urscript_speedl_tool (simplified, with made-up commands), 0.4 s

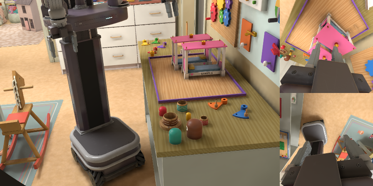R -372 413 1284, 0 100 0, -84 0 -54, 94. L 162 361 1660, 15 97 -21, 81 0 59, 35. Base. Camera 667, -3 45 89, 100 7 0

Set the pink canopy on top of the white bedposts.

right: speedl(in_tool([0.001, -0.001, 0.000, 0.00, 0.00, 0.00]), a=5)
right: rq_move(0)
left: speedl(in_tool([0.002, -0.001, 0.005, 0.00, 0.00, 0.00]), a=5)
left: rq_move(160)
set_base([0.000, 0.000, 0.000])
